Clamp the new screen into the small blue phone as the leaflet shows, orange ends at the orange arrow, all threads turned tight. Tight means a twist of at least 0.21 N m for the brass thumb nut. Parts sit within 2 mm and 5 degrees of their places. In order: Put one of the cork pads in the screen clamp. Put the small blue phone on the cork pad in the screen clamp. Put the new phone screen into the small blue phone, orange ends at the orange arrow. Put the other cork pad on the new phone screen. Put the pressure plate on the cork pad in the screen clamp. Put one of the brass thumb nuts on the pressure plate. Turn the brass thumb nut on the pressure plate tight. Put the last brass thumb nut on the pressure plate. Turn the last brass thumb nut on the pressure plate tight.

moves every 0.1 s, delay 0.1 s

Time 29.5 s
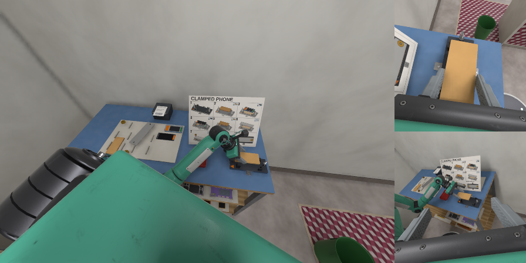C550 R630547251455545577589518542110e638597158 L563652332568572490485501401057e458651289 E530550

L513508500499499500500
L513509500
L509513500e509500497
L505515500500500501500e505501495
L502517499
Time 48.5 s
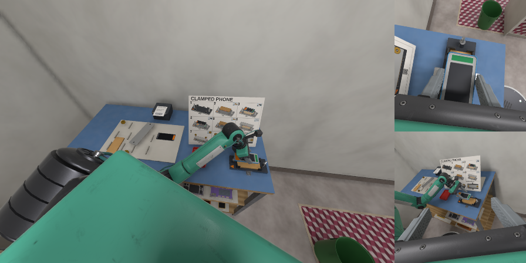C550 R630547251455545577589518542110e638597158 L572653331557582492486500401057e466647298 E530550

L510517499
L503516500
L499513499
L498507499
hold
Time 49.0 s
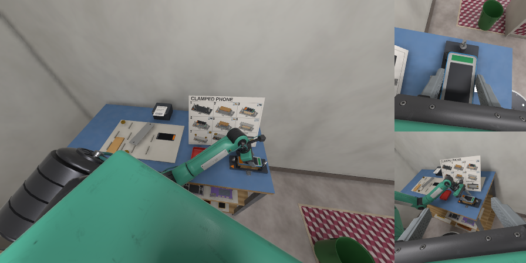C550 R630547251455545577589518542110e638597158 L577660331557582492486500401057e469648297 E530550

L499499500
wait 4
L498498500
hold
hold
hold
L500503500
L502508500
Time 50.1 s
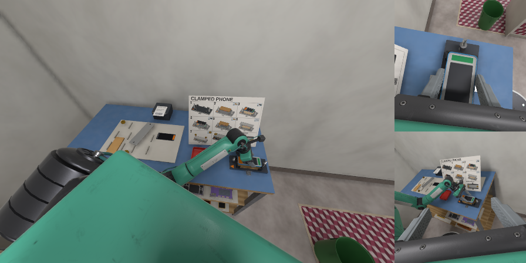C550 R630547251455545577589518542110e638597158 L577661331557582492486500401057e468648296 E530550

L502511500
L500510500
L498508500e501502495
L498505500
L499503500
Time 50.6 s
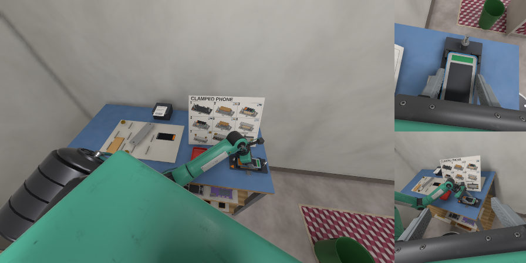C550 R630547251455545577589518542110e638597158 L578666331557582492486500401057e468648295 E530550

L499502500500499500511
hold
hold
hold
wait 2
L497489499
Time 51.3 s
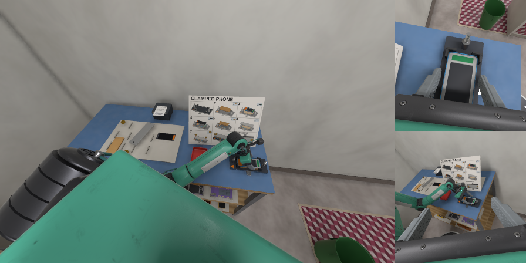C550 R630547251455545577589518542110e638597158 L578667331557582492487500401068e468648294 E530550

L495479500500498500500
L488475502500492501500e493497512
L480477504500486503500e486498512
L472481506500481504500e479499512
L466486507500477504500e474498513
